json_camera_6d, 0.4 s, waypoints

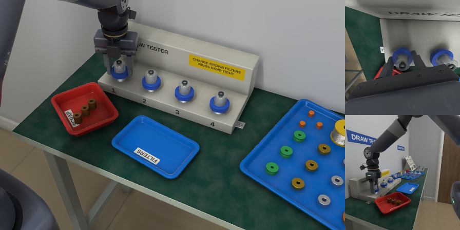R -151 -128 1057, -1 70 72, 99 9 -8, 50. Base. Camera 722, 0 -70 -71
{"arm": {"position": [-0.151, -0.128, 1.057], "rotation": [0.126, -0.710, 0.693, 0.992, 0.095, -0.083], "gripper": 0.050}, "base": [0.000, 0.000, 0.000]}

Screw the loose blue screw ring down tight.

{"arm": {"position": [-0.151, -0.129, 1.056], "rotation": [0.145, -0.709, 0.690, 0.989, 0.102, -0.102], "gripper": 0.060}, "base": [-0.001, 0.001, 0.000]}
